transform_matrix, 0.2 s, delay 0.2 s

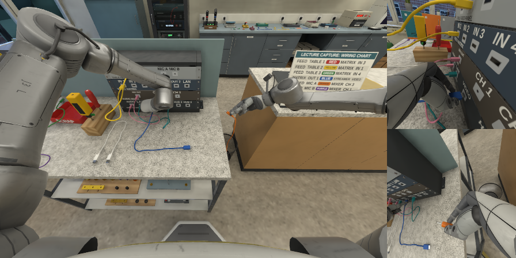R 610 -185 998, -30 85 -43, 81 -1 -59, 2, tips 16 35 135, 18 57 135, 7 48 67, -11 47 60. L 736 240 928, 64 2 -77, 8 -100 4, 7, tips 16 -32 134, 17 -62 136, 7 -49 68, -11 -47 60. Base. Head 0 48. Camera 134 -1 1410, 67 0 -74, 0 -100 0
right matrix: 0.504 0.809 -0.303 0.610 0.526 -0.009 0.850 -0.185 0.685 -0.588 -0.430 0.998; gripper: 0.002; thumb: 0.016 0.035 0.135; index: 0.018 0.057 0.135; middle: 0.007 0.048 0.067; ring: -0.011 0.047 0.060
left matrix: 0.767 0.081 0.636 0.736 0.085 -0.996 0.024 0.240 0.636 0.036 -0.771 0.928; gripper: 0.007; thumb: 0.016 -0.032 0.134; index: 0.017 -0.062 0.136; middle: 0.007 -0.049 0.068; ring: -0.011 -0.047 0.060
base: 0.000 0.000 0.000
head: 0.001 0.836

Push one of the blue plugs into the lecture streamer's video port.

right matrix: 0.505 0.808 -0.303 0.610 0.526 -0.010 0.850 -0.185 0.684 -0.589 -0.430 0.998; gripper: 0.000; thumb: 0.023 0.050 0.129; index: 0.020 0.042 0.130
left matrix: 0.766 0.081 0.638 0.738 0.085 -0.996 0.025 0.241 0.638 0.035 -0.770 0.927; gripper: 0.000; thumb: 0.022 -0.064 0.121; index: 0.024 -0.030 0.119
head: 0.001 0.833
